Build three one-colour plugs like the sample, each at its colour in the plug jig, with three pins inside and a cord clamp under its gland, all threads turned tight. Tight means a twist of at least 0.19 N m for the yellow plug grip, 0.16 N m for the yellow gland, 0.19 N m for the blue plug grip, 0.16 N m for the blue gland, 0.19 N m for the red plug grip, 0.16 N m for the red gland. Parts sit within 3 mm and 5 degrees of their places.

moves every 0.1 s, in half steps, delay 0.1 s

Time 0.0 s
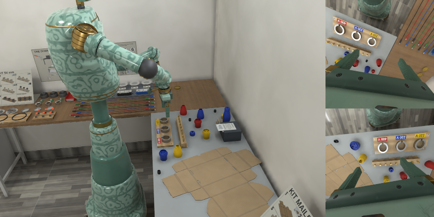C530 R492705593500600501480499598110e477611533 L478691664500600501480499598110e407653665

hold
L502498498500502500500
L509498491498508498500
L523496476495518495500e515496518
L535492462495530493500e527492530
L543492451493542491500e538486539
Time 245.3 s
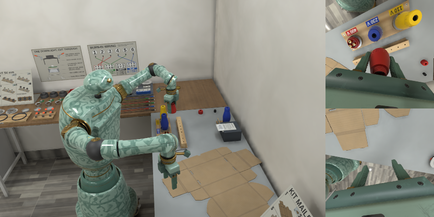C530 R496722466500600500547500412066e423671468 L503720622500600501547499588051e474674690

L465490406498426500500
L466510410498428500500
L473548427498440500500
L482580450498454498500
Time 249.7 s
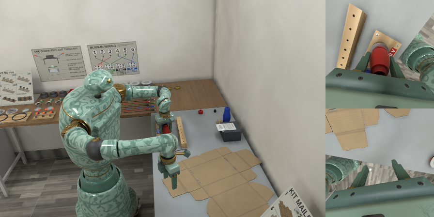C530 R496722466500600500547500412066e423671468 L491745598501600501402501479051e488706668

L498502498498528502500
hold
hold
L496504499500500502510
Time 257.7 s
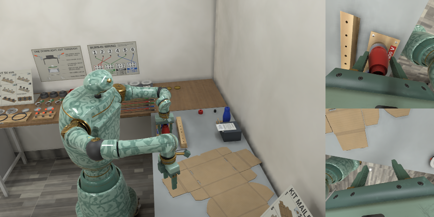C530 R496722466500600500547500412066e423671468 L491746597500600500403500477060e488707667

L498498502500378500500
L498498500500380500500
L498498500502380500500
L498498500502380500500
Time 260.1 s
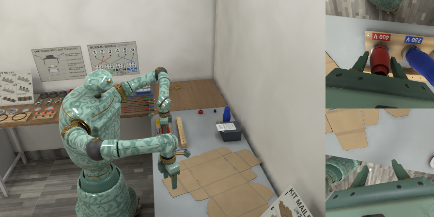C530 R496722466500600500547500412066e423671468 L491745597500600500508500600060e487673668

L498500500500500500460
L498500500500500500490
L498500500500528500490
L498500500500574500490
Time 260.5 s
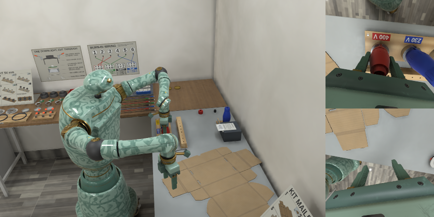C530 R496722466500600500547500412066e423671468 L491745598500600500509500600051e487673668

L498500500500608500500
L498500500500618500500
L498500498500622502500
L498500498500622502500
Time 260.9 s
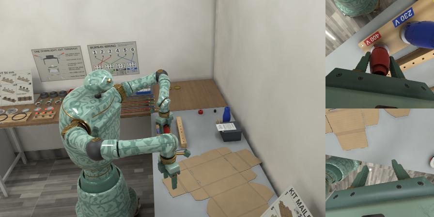C530 R496722466500600500547500412066e423671468 L491745598501600500576500565051e488678669

L498500498498620500500
L498500498496620501500
L497500496498622502500
L497500496498622502500
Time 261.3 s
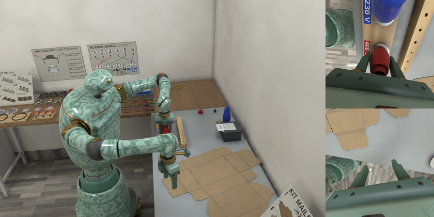C530 R496722466500600500547500412066e423671468 L491746598500600500599500483051e488685669

L495500497498622502500
L495500497496622503500
L495500497496620503500
L495500497498620500500
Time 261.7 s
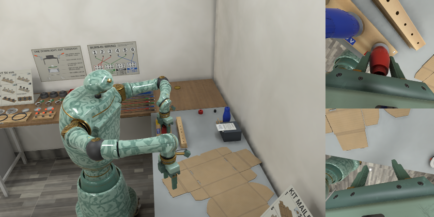C530 R496722466500600500547500412066e423671468 L491746598500600501550501413051e489691669

L495500497498622500500
L495500497498622502500e498542498
L495500497496620503500
L495500497496622503500
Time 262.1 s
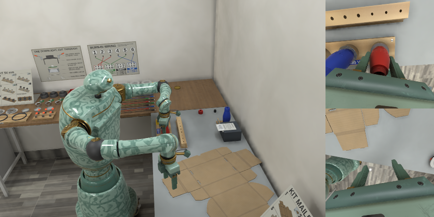C530 R496722466500600500547500412066e423671468 L491746598501600501464501407051e489698669

L495500497498622502500
L495500497498620502500
L495500497496620503500
L494500499496622503500
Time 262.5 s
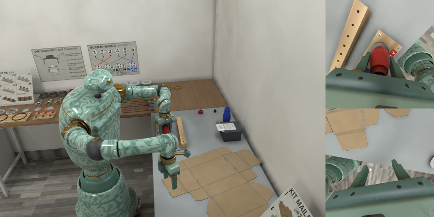C530 R496722466500600500547500412066e423671468 L492746598501600501405502468051e488705668

L494500499498594502500
L496500499498548502500
hold
L496500499498502502500
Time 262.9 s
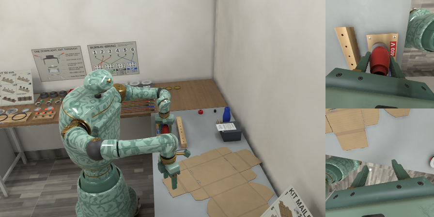C530 R496722466500600500547500412066e423671468 L491746598501600500402501522051e487710667

Le499508496
hold
hold
hold
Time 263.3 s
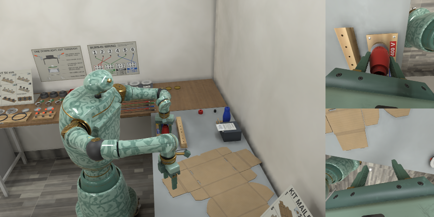C530 R496722466500600500547500412066e423671468 L491746598501600500402501522051e487711667

L496500499500498502510
L496500499500498502509
hold
hold
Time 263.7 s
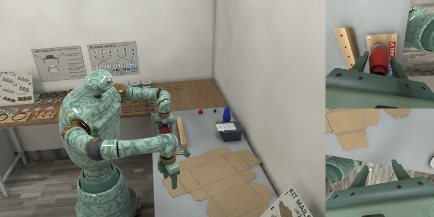C530 R496722465500600500547500412066e423671468 L491746598501600501402500522060e487711666

L498498500500474500500
L498498500500428500500
L500498500500392500500
L500498500500380500500
